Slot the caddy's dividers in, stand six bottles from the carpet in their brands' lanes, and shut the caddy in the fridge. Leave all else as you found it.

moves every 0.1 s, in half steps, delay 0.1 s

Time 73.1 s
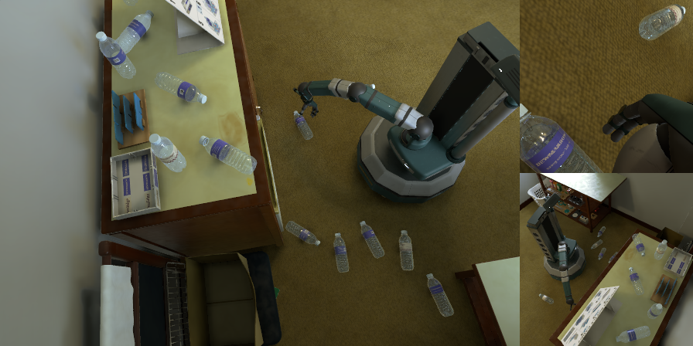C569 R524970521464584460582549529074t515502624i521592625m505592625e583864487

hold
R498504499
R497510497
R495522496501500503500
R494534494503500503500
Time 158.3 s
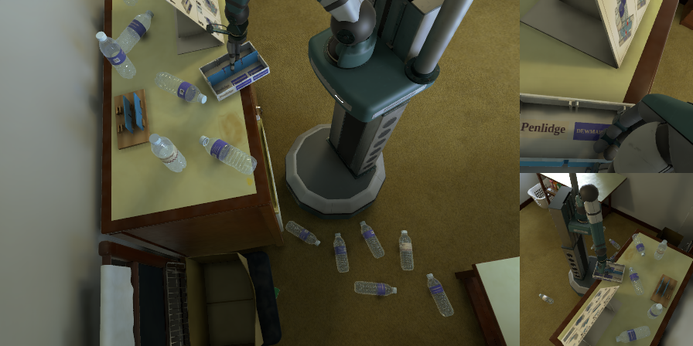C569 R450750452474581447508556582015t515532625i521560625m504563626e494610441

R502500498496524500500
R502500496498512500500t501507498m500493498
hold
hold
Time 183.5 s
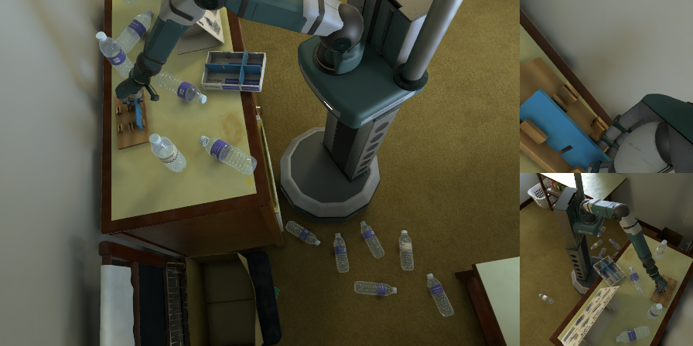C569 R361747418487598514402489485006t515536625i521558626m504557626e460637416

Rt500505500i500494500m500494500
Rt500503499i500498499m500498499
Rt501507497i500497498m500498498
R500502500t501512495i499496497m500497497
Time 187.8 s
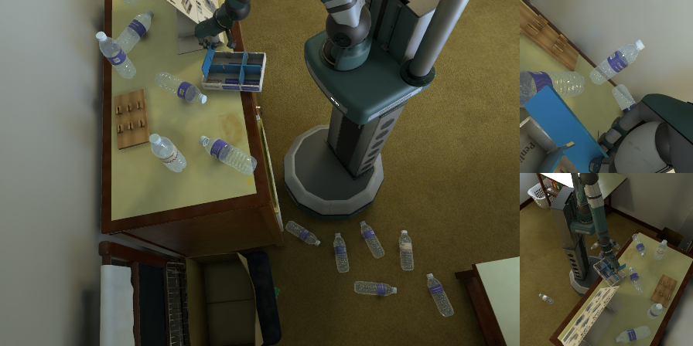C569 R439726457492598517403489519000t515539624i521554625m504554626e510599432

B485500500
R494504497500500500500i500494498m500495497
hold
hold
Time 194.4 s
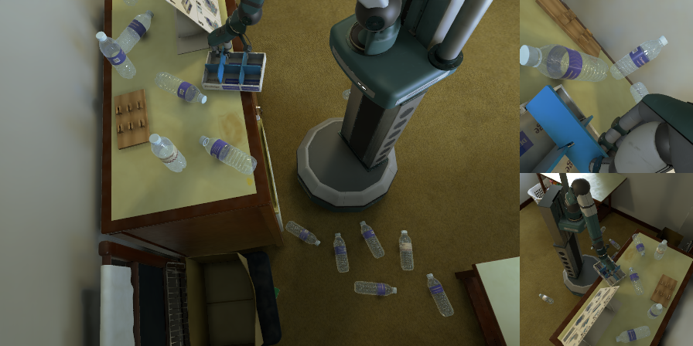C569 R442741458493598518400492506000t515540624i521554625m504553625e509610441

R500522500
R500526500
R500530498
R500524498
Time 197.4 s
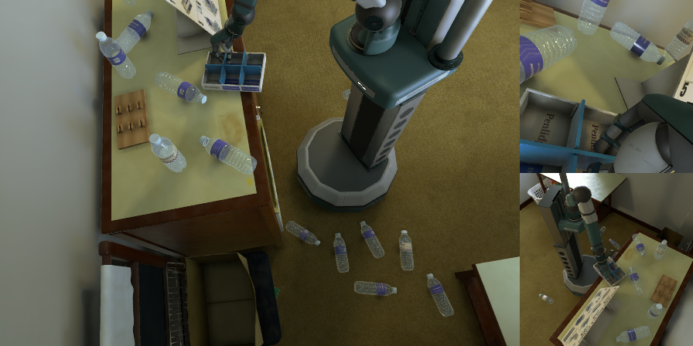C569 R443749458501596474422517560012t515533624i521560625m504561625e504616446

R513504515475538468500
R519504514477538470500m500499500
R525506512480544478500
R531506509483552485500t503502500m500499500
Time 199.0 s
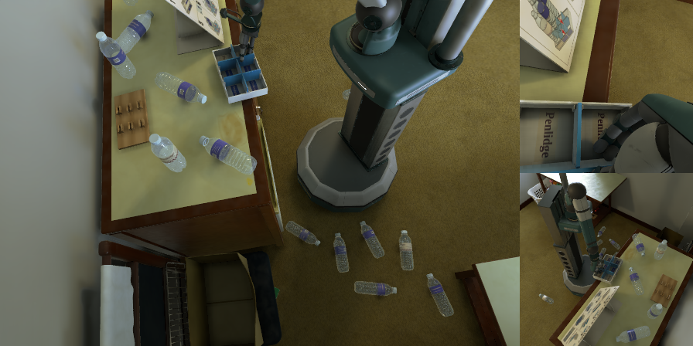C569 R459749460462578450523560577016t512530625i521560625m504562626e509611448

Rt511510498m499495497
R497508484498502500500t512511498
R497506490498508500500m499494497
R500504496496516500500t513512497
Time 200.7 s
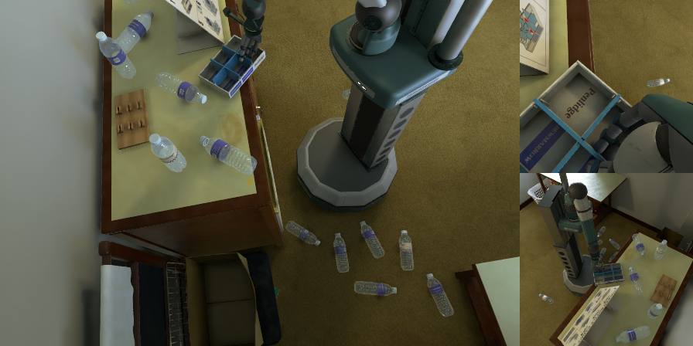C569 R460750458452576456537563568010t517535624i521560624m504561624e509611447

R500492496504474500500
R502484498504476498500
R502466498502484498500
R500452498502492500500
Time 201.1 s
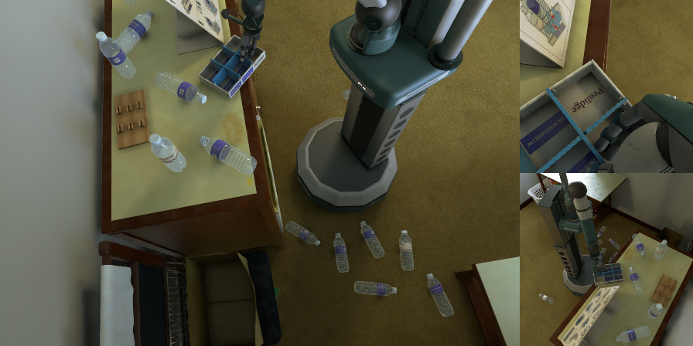C569 R461748458462578451525560576014t517533624i521562624m503562624e512609446

R500454498
R500464500t500499500
R500482500t499498501i500501501m501501501
Rt499497501
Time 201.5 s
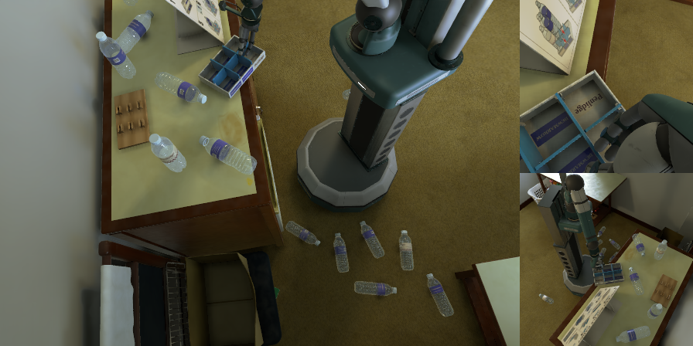C569 R461739458462578450523560576014t517533624i521562624m503562624e518604444

R498500498i500502501
Rt499499500m500501500
R498498500500498500500
R490496501502490502500
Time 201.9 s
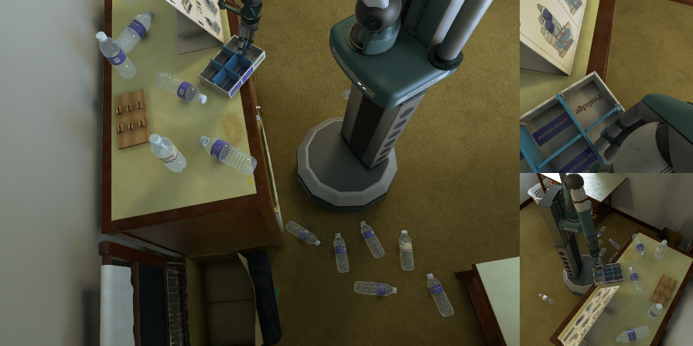C569 R460739457463578450523560576018t516531624i521563625m504563625e518604444

R478492498504482504500
R459488495509468507500
R443486495513456509500m500499500
R431488494517446511500
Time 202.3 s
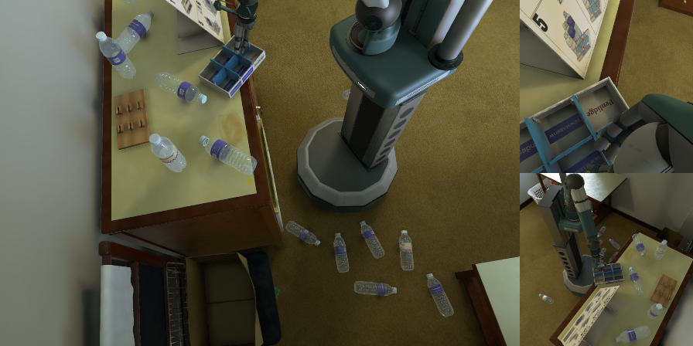C569 R454737457469579448506557582018t516530624i521564625m504564625e516605443

R423492490519442512500
R421496491521440512500
R423500489523440512500
R425506486525440514500
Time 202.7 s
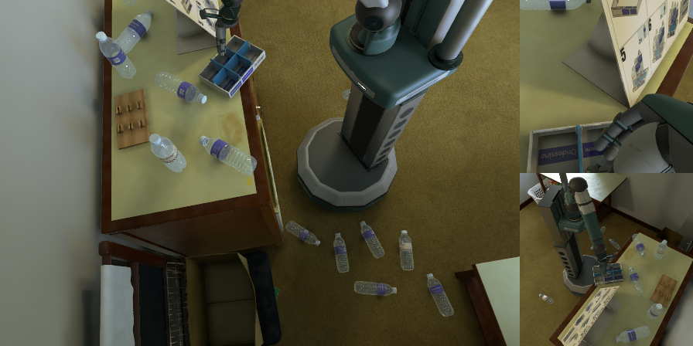C569 R438735455486585450465543583018t516531624i521564625m504563625e510610443

R429510486527442514500
R441516487525448512500
R455522490523458510500
R471528492517472507500
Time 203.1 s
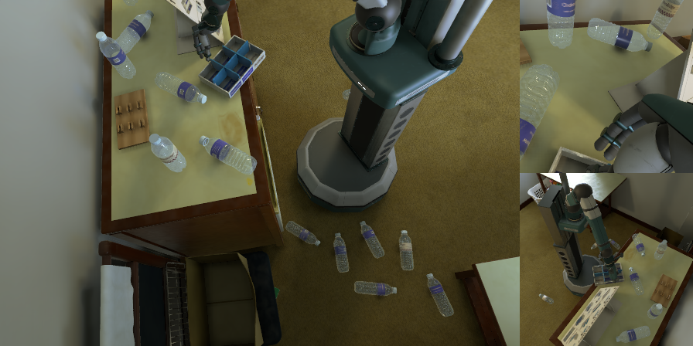C569 R425738453497593463430524567018t516531624i521564625m504563625e502616442

R483534493508484505500
R494538497504492504500
R498538500
R500536500
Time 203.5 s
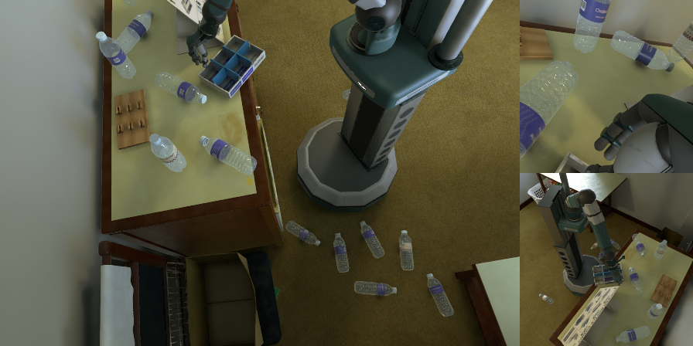C569 R422746452498595469422518560018t516531624i521564625m504563625e497621442

R500530500
R500522500
R502516500
hold
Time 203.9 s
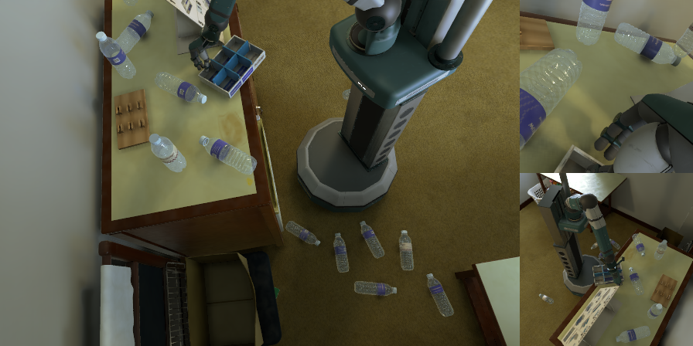C569 R422752452498595469422518560018t516531624i521564625m504563625e495624443

hold
hold
Rt499504500i500495500m500496500
hold
Rt500504500i500495500m500495500
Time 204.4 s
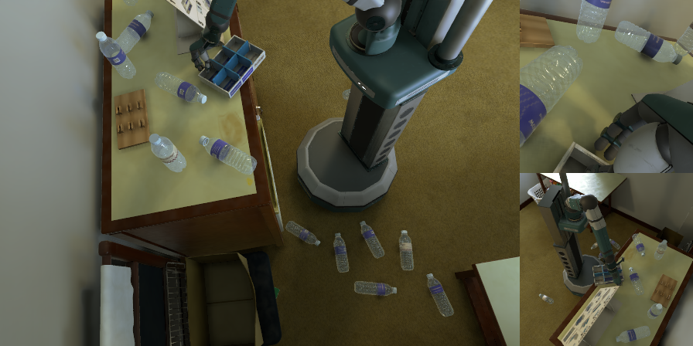C569 R422753452497595469422518560014t515532624i521562626m504561625e495625443

Rt500504500i500494500m500495500
Rt500499500i500495500m500495500
Rt500499500i500494500m500495500
Ri500494500m500495500
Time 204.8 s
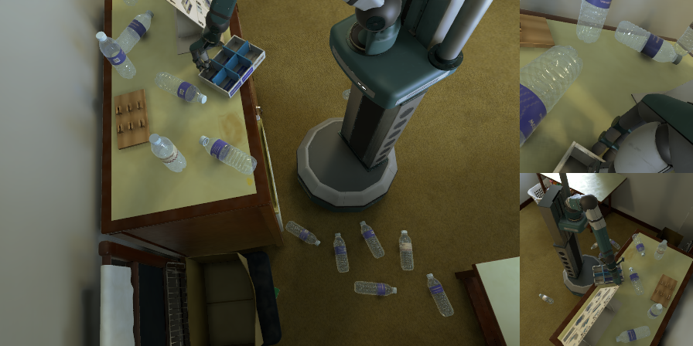C569 R422752452497595469422518560006t515534624i521555626m504555625e495625443

Rt500502500i500498500m500500499
Rt501508498i499496498m500499499
Rt501511497i499495497m500498499
Rt501512497i499494497
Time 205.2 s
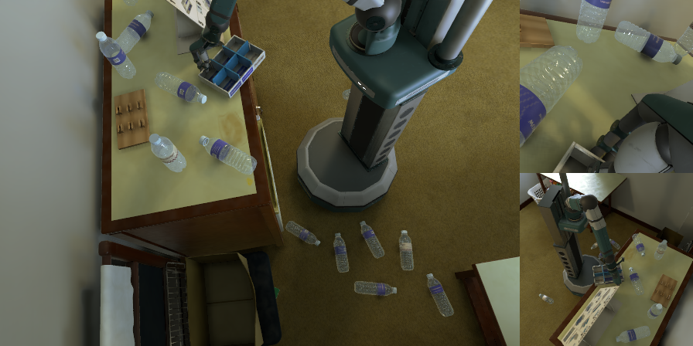C569 R422752452498595469422518560002t515536624i521552625m504553624e495625443

Rt501510497m500497499
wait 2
R501500494502496500500
R503500486504490498500
R506500473506484497500
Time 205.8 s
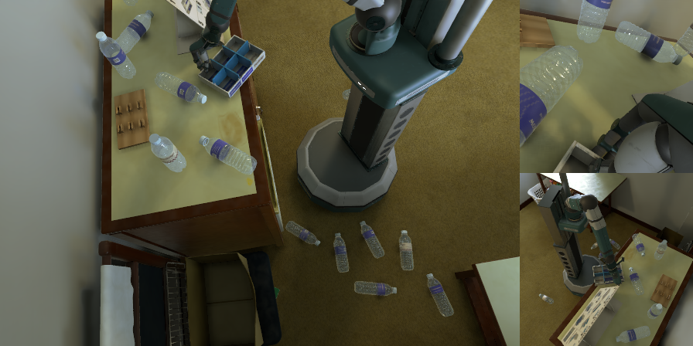C569 R422753452498595470421517559000t515537624i521552625m504553625e495624442

R509500463508478497500
R511500459510474497500
R512500457510472497500
R512500455510472499500
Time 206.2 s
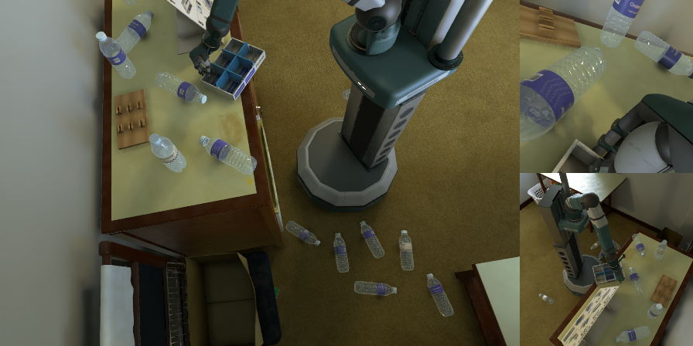C569 R424752445505597477412515545000t515537624i521552625m504553625e495623438

R514500457510472499500
R515500459512472497500
R515500461512470497500
R515500465512470499500
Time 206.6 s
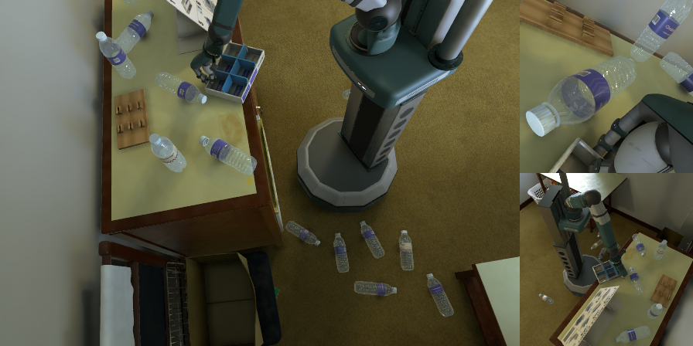C569 R428752436510599487405513527000t515537624i521552625m504552625e496621434

R514500471512472499500
R510502479510478499500
R507502487506484499500t500509497
R503500492
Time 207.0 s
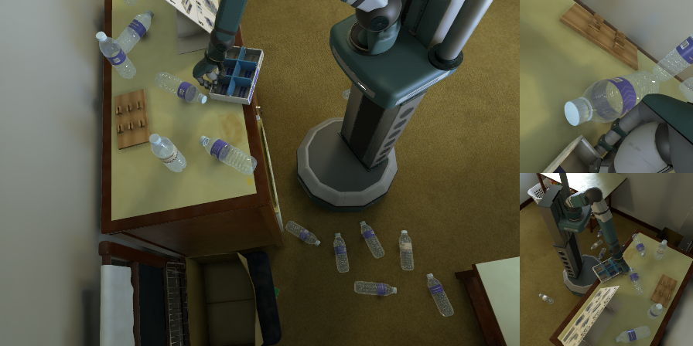C569 R430752431512599497401512510000t515537624i521552625m504551624e497620431

hold
R500502498500500500500
hold
Rt499507498i500495498
Rt500502500i500498500m500499500
Rt500499500i500501500m500501500
Rt500497500i500503500m500504500
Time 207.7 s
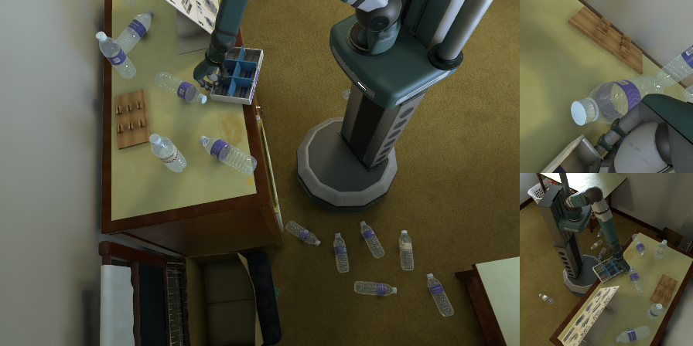C569 R430752431512599498401512508001t515536625i521553626m504551624e497620431

Rt500495500i500505500m500506500
Rt500492500i500511500m500510501
Rt500496500
Rt500499500i500506500m500506501
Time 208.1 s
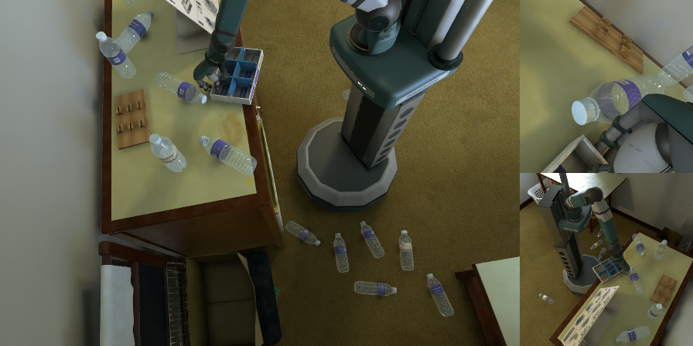C569 R431753431512599498401512508017t515529624i521562625m504560625e496620431

Ri500501500
hold
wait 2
R500478500
R500456500
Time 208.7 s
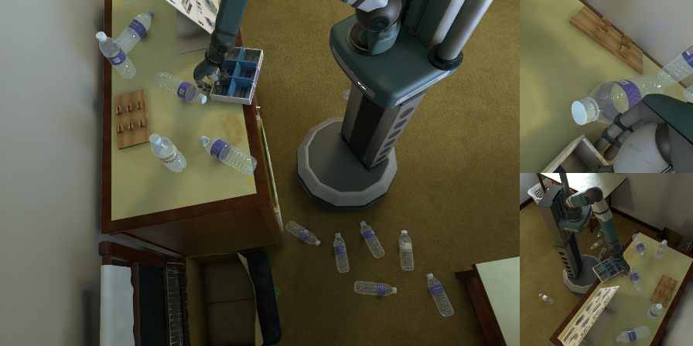C569 R431752431512599498401512508018t515530624i521563625m504563625e497619431

R502448500500500498500
R502452500
R500470500
hold
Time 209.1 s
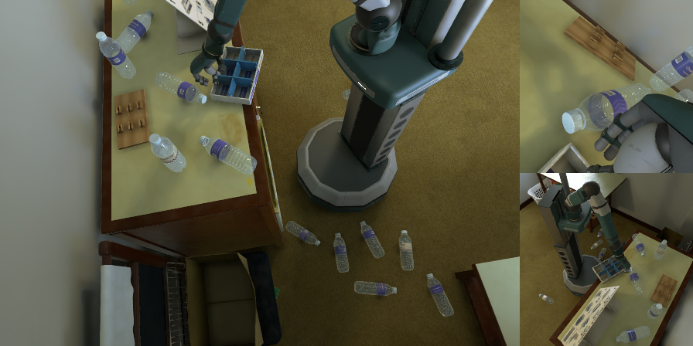C569 R431742431512599498401513508018t515530624i521563625m504563625e503613430

hold
R498500500
R500498498t500495500i500506500m500506500
R507494487500496502500t500484500i500516500m500515500
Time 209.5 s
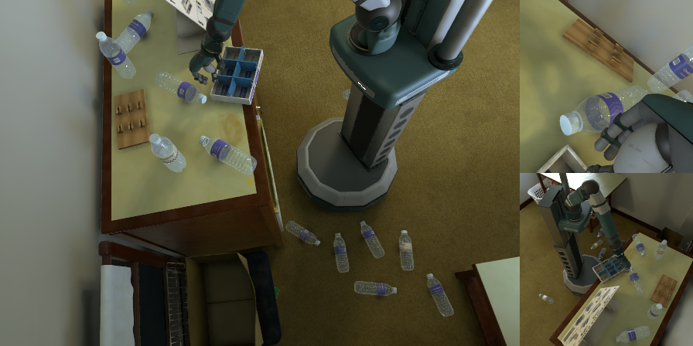C569 R431741431513599498401513508018t515530624i521563625m504563625e503613430

R514486471500492504500m500515500
R523478446501488508500
R536472425501482510500
R544472406501478510500
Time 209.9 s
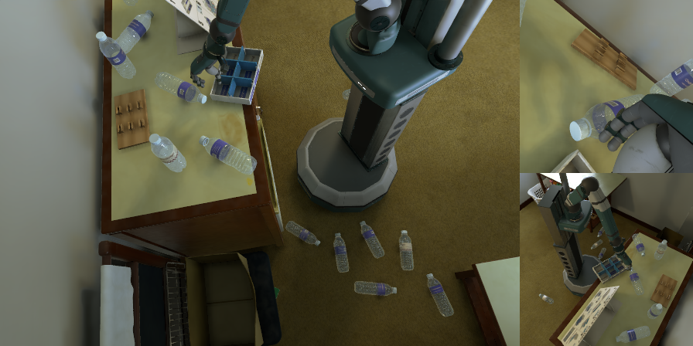C569 R434738422508600499400508501048t515515624i521579625m504578625e509609426

R549476393499474510500
R551484387499472512500
R552490385497472510500
R556496385497472508500
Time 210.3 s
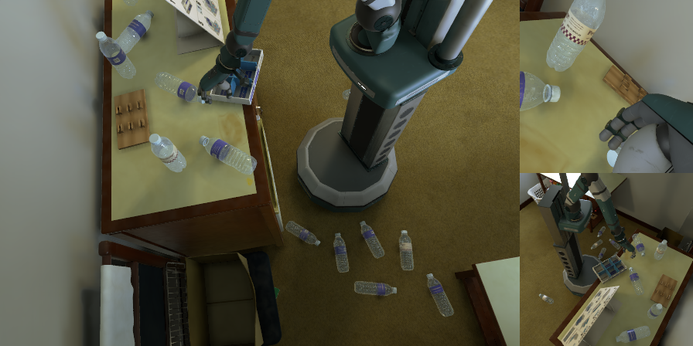C569 R445733401500600500402500481049t515514624i521579625m504579625e516604417

R556502385497470510500
R558506385497468510500
R559508387495470508500
R555508395495472506500
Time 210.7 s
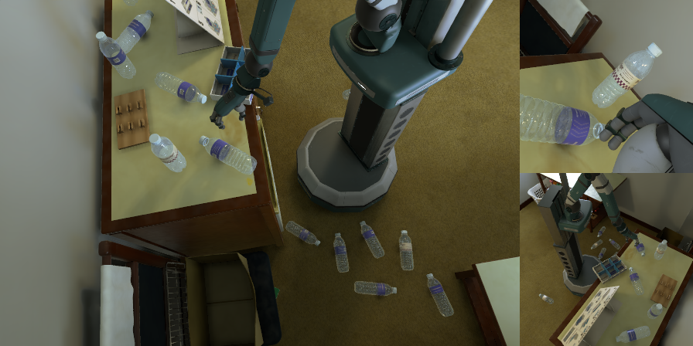C569 R456733377492600497409492459049t515514624i521579625m504579625e520604408

R550508405495474506500
R538506429496482504500
R526504454496488502500
R514502475
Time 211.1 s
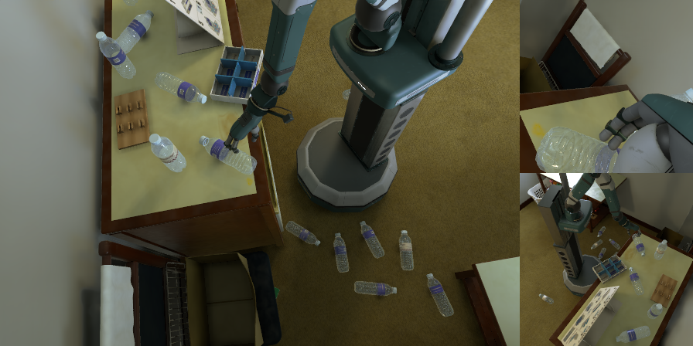C569 R465735360489599493417487446049t515514624i521579625m504579625e521605401

R505500490498498500500
hold
hold
hold
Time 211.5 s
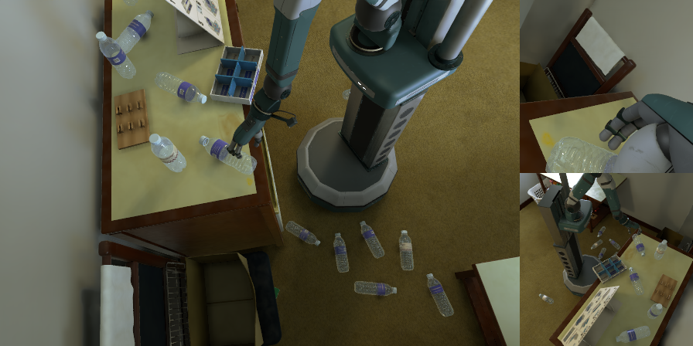C569 R466735358488599492418486444049t515514624i521579625m504579625e522605400

B498500495
B496500487
B493500477
R500500502 B490500468
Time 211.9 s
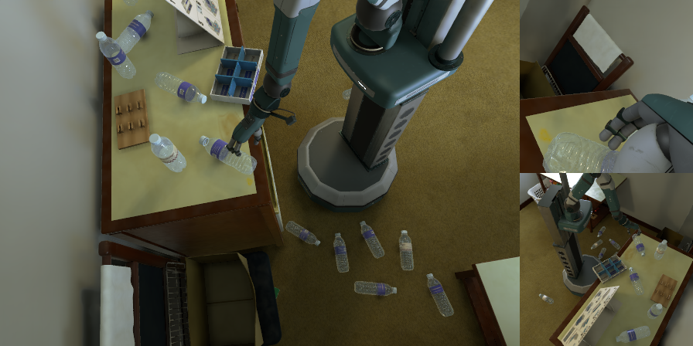C569 R465735363488599493416486447049t515514624i521579625m504579625e522605403

B487500459
R500500502 B484501451
B482501443
B480501438
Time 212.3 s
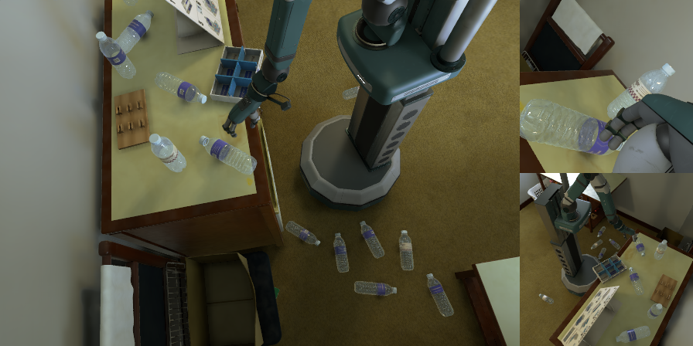C569 R462735383487599495409486460049t515514624i521579625m504579625e524605414

B478501433
R501500502 B476502427
B475502422
B475502422
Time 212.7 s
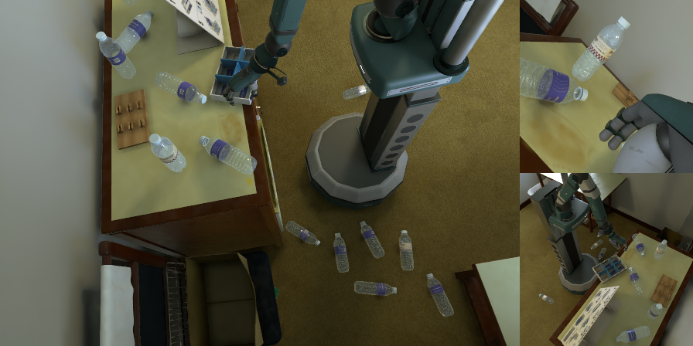C569 R463735413486599498403486481049t515514624i521579625m504579625e530605429

R498500501500500500500 B475502421
B474502420
B474502420
B475502422
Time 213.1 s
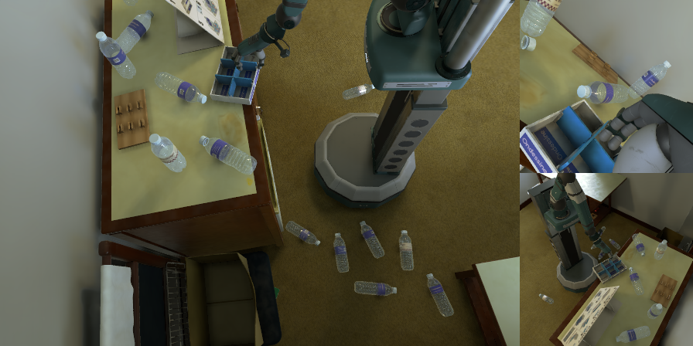C569 R471735445486599501401486505049t515514624i521579625m504579625e540605445

B476502425
B477502430
B479502434
B481502440
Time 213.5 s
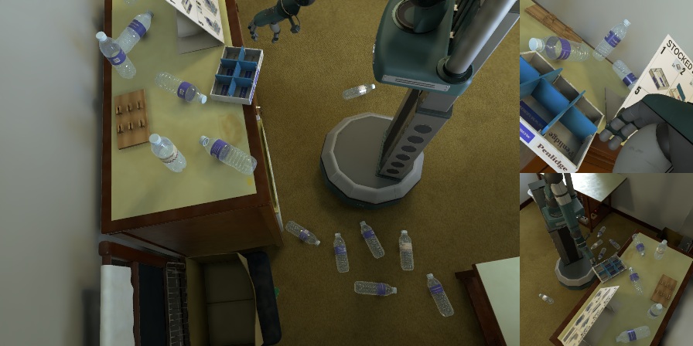C569 R485735471487599504405486527049t515514624i521579625m504579625e553605456

R500500500 B483501447
B485501455
B488501462
R500500500 B491501471
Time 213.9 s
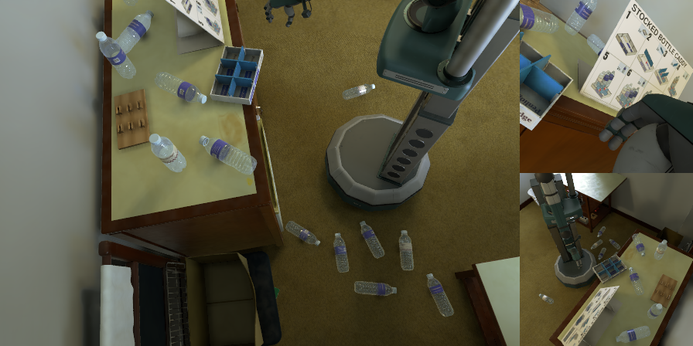C569 R497735486487599506409486540049t515514624i521579625m504579625e562605461

R498500499 B493501480
B496501489
B498501500
R498500499 B495501512
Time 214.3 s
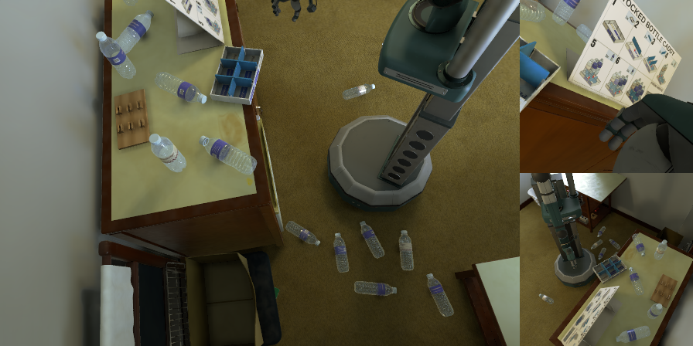C569 R501735489488599506411486543049t515514624i521579625m504579625e565605462

B488500525
B481500539
R505496496 B476499551
B471499562
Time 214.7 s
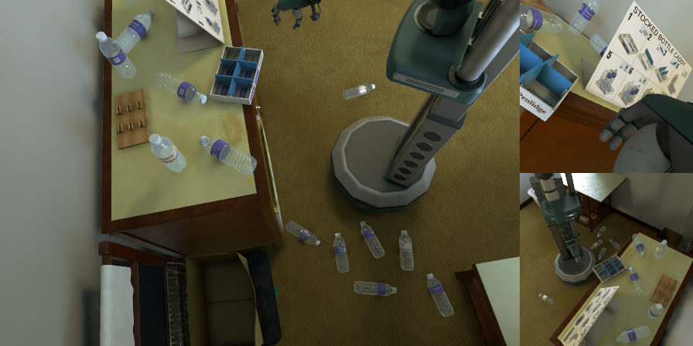C569 R502735473487599505407486534049t515514624i521579625m504579625e569605453

B467498571
R501500498 B464498577
B462497580
B462497580
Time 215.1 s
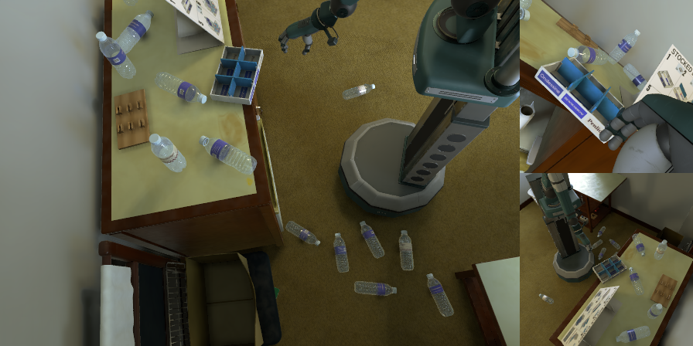C569 R510735440486599502402486513049t515514624i521579625m504579625e579605435

R500500500500500500500 B463497578
B465497573
B468498566
B472498557
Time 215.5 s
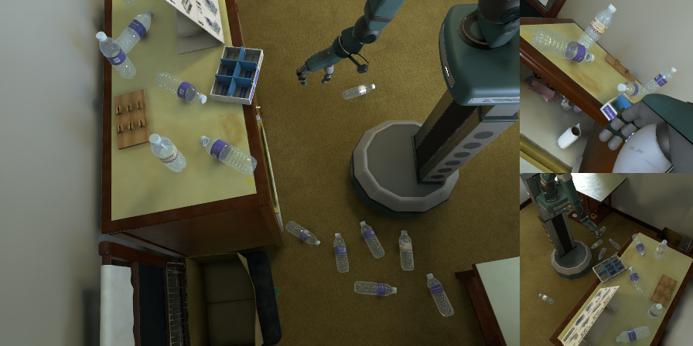C569 R525735410486599499401486492049t515514624i521579625m504579625e594605420

R499500503 B478498547
B483499534
B489499519
B496499507
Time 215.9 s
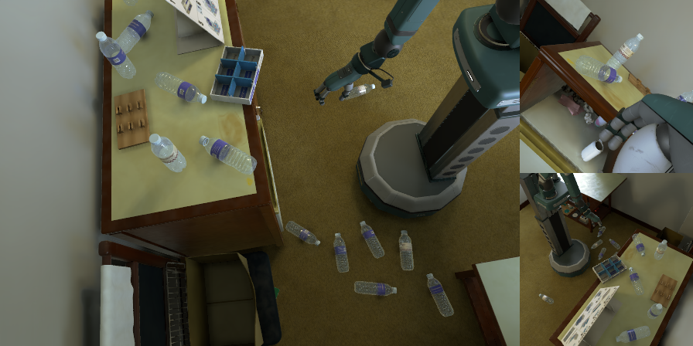C569 R535735396486599497403486481049t515514624i521579625m504579625e602605413

R496502502
R496502502
hold
hold
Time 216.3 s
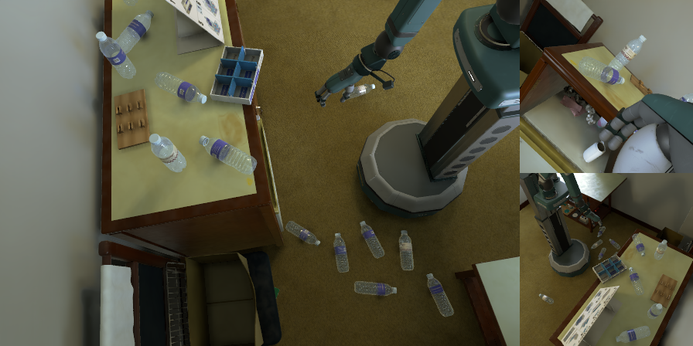C569 R535735396486599498403486481049t515514624i521579625m504579625e602605413

hold
hold
B500500500 E503502
E521512
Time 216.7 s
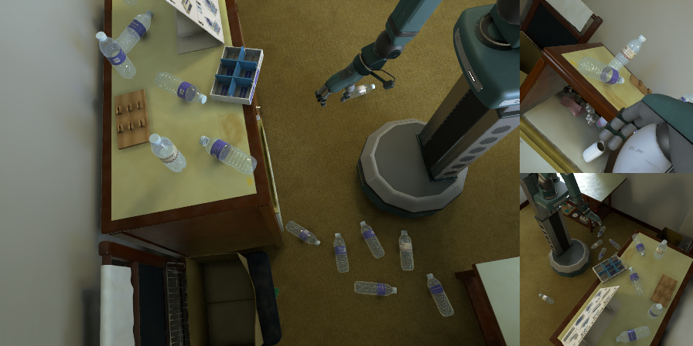C569 R535735397486599498403486481049t515514624i521579625m504579625e602605413

E548527
E573539
E579542
E561533
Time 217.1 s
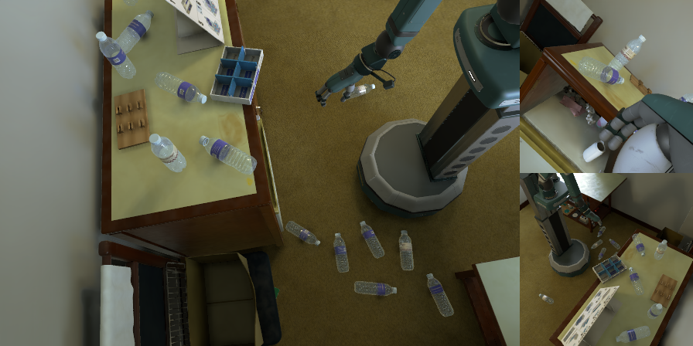C569 R535735397486599498403486481049t515514624i521579625m504579625e602605413

hold
hold
hold
hold
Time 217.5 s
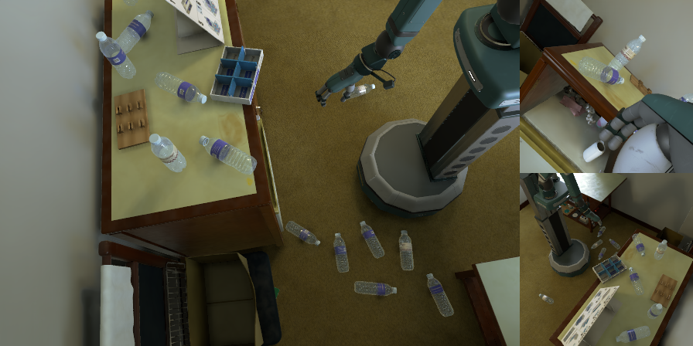C569 R535735396486599497403486481049t515514624i521579625m504579625e602605413

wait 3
R500504500
R500512500e500512500
R500524500e502526500
R500536500e502538500
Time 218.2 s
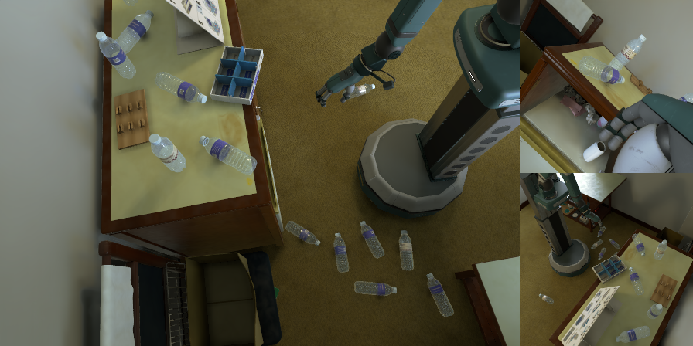C569 R535737396486599497403486481049t515514624i521579625m504579625e602608413

R500546500e496546498
R500552500e490550499
R500548500e494544499
R500542500e498542500
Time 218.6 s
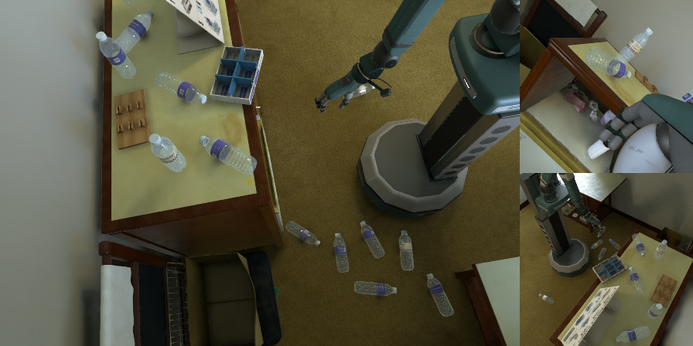C569 R535747396487599497403486481049t515514624i521579625m504579625e601618413

R500540502e500540500
R500536502e502538502
R500538500e502538500
R500540500e500540500
